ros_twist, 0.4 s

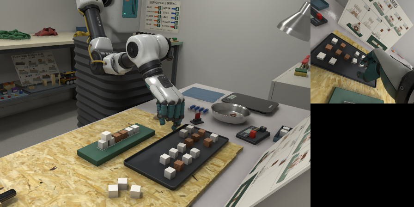R 620 -292 92, 0 0 -100, 100 5 0, 14, tips 15 26 124, 16 67 125, 7 44 73, -10 40 65, -22 39 59. Base. Camera 1059 -803 399, -65 67 -35, 70 71 6

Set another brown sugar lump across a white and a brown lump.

twist: {linear: {x: 0.073, y: 0.116, z: -0.055}, angular: {x: -0.01, y: 0.00, z: -0.08}}
gripper: {position: 0.014}
thumb: {thumb_x: 0.000, thumb_y: 0.000, thumb_z: 0.000}
index: {index_x: 0.000, index_y: 0.000, index_z: 0.000}
middle: {middle_x: -0.002, middle_y: 0.000, middle_z: 0.002}
ring: {ring_x: 0.000, ring_y: 0.000, ring_z: 0.000}
little: {little_x: 0.000, little_y: 0.000, little_z: 0.000}
cmd_vel: {linear: {x: 0.000, y: 0.000}, angular: {z: 0.000}}
